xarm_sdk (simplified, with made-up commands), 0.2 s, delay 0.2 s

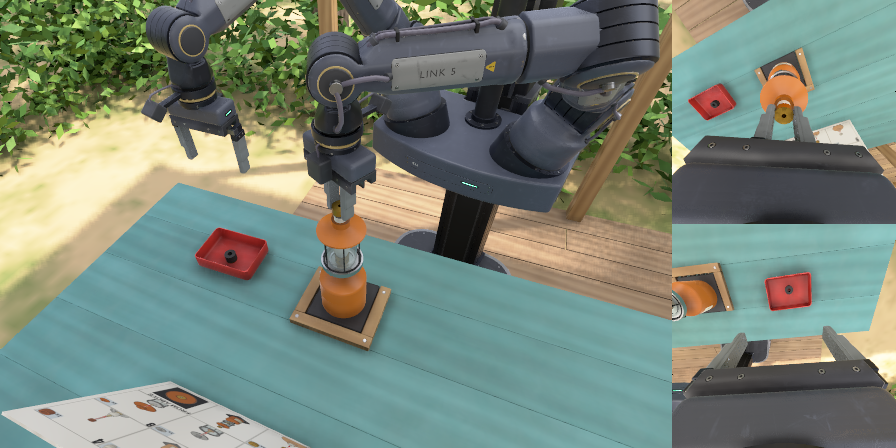R 549 -318 276, 0 0 -100, 21 -98 0, 110. L 531 -45 281, 0 0 -100, 26 96 0, 25. Base. Camera 894 230 710, -55 -43 -72, -59 81 -4
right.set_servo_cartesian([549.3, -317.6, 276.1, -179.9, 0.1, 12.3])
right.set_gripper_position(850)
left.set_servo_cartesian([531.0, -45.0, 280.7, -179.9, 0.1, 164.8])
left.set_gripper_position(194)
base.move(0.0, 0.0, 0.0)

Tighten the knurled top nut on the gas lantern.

right.set_servo_cartesian([549.4, -317.4, 276.2, -179.9, 0.0, 12.2])
left.set_servo_cartesian([530.8, -44.3, 280.0, -179.9, -0.1, 165.6])
left.set_gripper_position(287)
